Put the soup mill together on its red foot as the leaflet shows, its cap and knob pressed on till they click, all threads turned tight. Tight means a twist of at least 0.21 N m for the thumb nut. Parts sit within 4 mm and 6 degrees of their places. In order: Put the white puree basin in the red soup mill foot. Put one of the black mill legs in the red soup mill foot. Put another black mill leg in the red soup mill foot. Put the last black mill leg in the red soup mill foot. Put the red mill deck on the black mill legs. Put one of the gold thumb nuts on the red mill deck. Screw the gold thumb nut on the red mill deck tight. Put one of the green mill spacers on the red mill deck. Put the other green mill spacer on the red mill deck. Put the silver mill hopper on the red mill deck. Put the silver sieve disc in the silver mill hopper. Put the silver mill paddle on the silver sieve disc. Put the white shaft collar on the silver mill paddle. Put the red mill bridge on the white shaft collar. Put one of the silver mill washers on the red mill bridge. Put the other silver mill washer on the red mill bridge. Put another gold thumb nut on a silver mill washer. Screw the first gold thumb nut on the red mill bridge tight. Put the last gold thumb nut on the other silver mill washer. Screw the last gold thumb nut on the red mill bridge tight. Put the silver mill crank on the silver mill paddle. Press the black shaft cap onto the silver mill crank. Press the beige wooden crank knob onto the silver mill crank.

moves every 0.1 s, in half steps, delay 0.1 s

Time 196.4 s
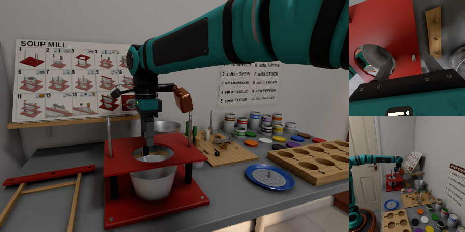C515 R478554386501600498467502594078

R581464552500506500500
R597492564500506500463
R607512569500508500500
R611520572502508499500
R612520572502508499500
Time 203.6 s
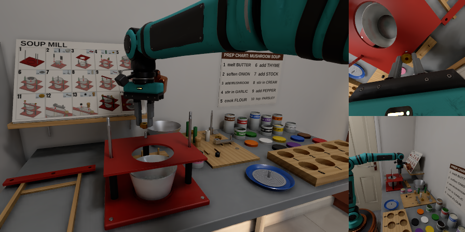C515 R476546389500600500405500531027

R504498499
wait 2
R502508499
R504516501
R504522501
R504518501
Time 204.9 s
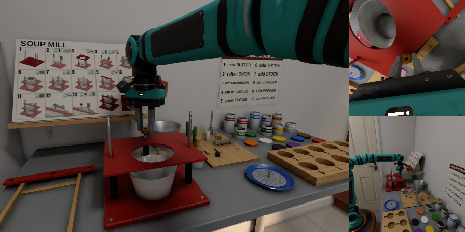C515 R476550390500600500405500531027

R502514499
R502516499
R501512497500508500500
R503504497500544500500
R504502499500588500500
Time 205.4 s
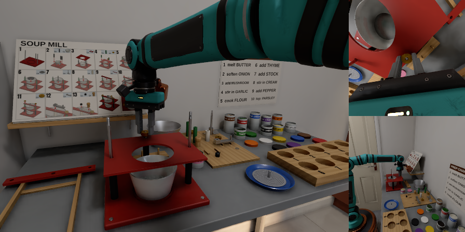C515 R476552390500600500407500537027

R503502497500620500500
R503502497500624500500
R503502497500588500500
R501502497500546500500
hold
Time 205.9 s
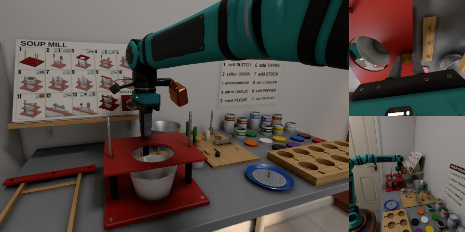C515 R476552390499600500453500588027

hold
hold
R502502499498502501514
hold
hold
R503496497
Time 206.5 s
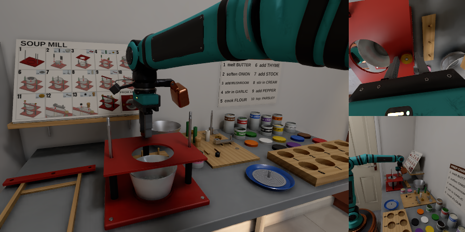C515 R476553390499600499456500590041

R503496497502496499500
R503498497502484499500
R501500497500470500500
R501500497500452500500
R502500499500440500500
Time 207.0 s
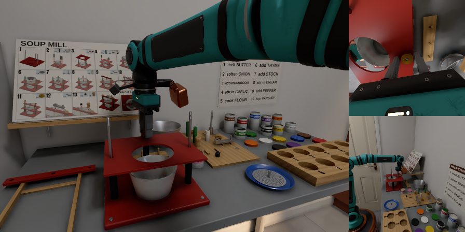C515 R476553390500600500447500585041

R502500499500436500500
R501500497500440500500
R501500497500452500500
R501500496501464502500
R502500485501480502500
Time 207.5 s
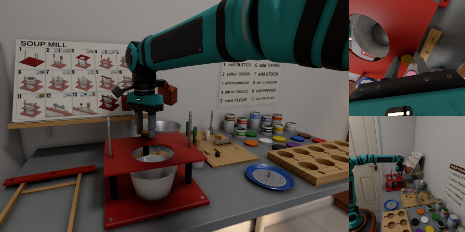C515 R476554390500600499416501555041

R504498478
R510496491502498499500
R519496513
R528498531500500500500
R539498530
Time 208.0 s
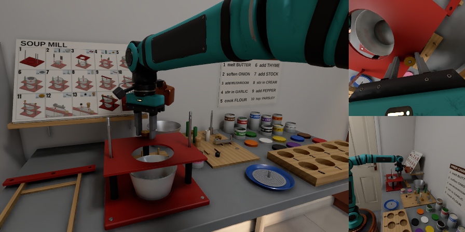C515 R478554389500600500413500549041

R551498509
R557498482
R543496455
R513496440
R480496437
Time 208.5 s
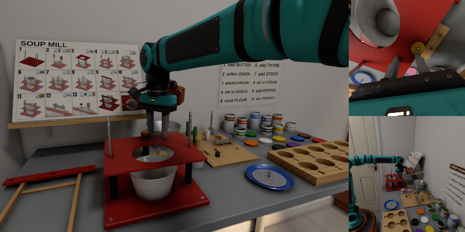C515 R487554389500600500414500550040

R458496446
R447496477
R442496510
R458496540
R489496558
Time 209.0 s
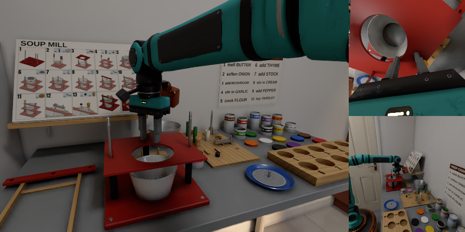C515 R478554382500600499413501549040

R522496562
R545496549
R553496517
R560496485
R543496455
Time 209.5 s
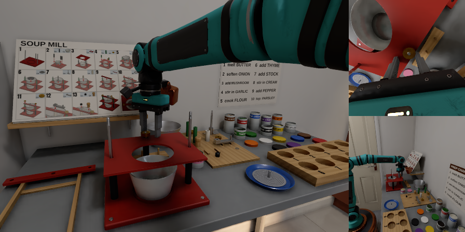C515 R483554393499600500413500550042

R515496439
R481496439
R459496448
R447498479
R444498509
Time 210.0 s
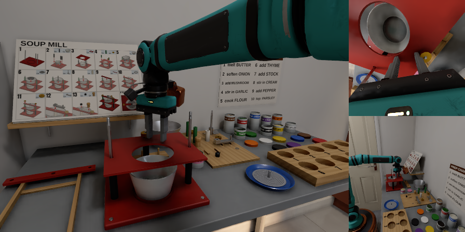C515 R484554381500600500413500550039

R460498540
R489498558
R522498562
R545496551
R557496520
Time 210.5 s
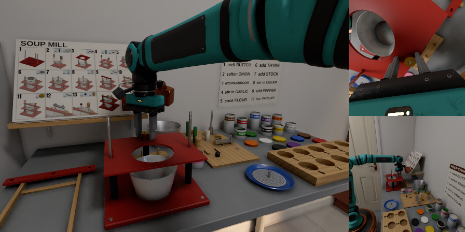C515 R478554390499600499413500549042

R559496488
R543496455
R513496440
R481496439
R459496448
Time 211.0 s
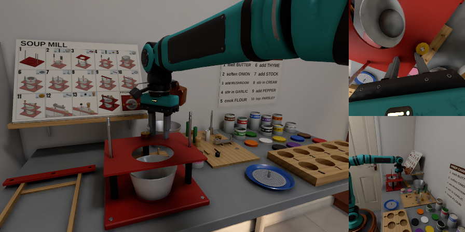C515 R487554386500600500413500550040

R435498472
R424498498
R445498538
R484498562
R510496551
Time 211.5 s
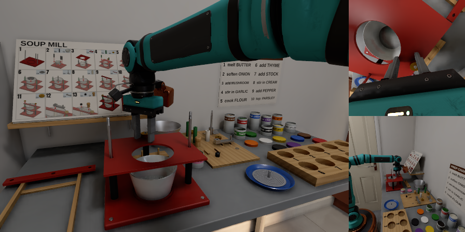C515 R475554384500600500413501549041

R511496528501500502460
hold
hold
hold
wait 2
R502496499500544500500
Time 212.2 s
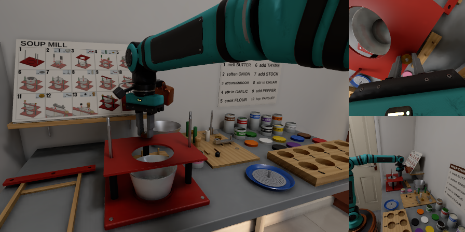C515 R476554390500600499413500549027

R502496499500588500500
R502496499500624500500
R502496499500632500500
R504496499500634500500
R504496499500626500500
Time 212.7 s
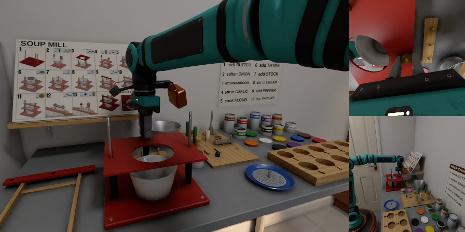C515 R476554390499600500465500594027

R504496499500590500500
hold
hold
hold
hold
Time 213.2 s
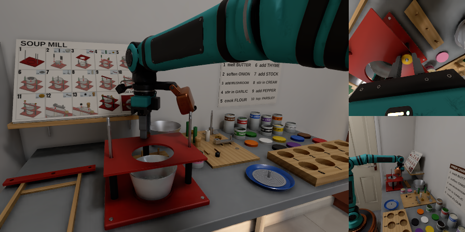C515 R476554390499600500514500599027

R504496499500500500514
hold
hold
hold
R501498497500490500500
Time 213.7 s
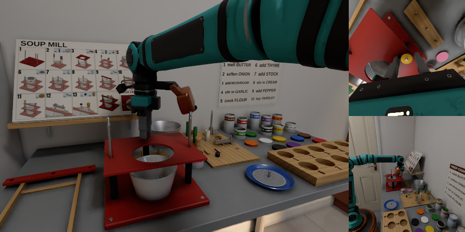C515 R476554390499600500514500599041

R501498497500474500500
R501498497500454500500
R502498499500436500500
R502498499500426500500
R502496499500420500500
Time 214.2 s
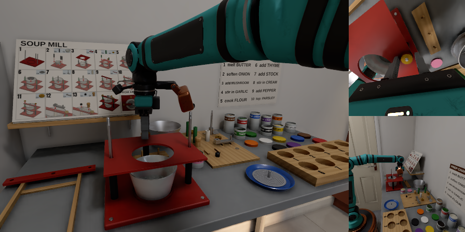C515 R476554390500600499480500598041

R501496497502420499500
R501496497502420499500
R503498497501422502500
R504498499501426502500
R504498499501434502500
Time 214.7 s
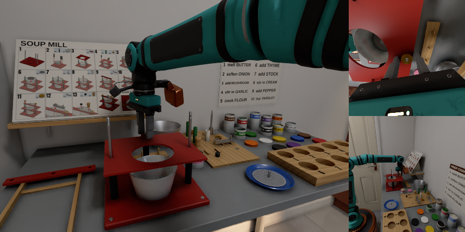C515 R476554390500600499432500574041

R501496497500448500500
R501496497500464500460
hold
hold
hold
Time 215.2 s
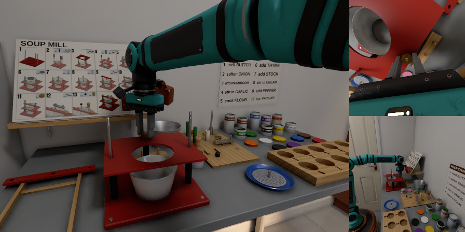C515 R476554390500600499413500549029

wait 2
R502498499500544500500
R502498499500588500500
R502498499502624499500
R502498499502632499500
R502498499500634500500
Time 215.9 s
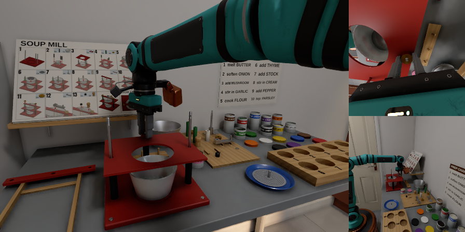C515 R476554390500600500447500585029

R501498497500626500500
R502498499500588500500
R502498499500546500500
hold
hold
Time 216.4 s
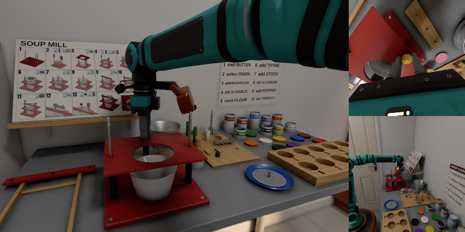C515 R476554390500600500513500599028

hold
R502498499500502500513
hold
hold
hold
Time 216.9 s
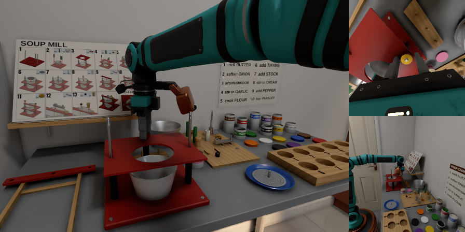C515 R476554390500600500514500599041

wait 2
R504466499
R508438504500502500500
R523422528500506500500
R544436553500512500500
R561472582500518500500
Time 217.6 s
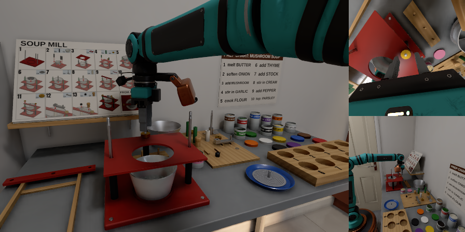C515 R478545392500600500516500599041

R571504595500522500491
R578526601500524500500
R578534601500524500500
R578534601502524499500
R578534601502522499500
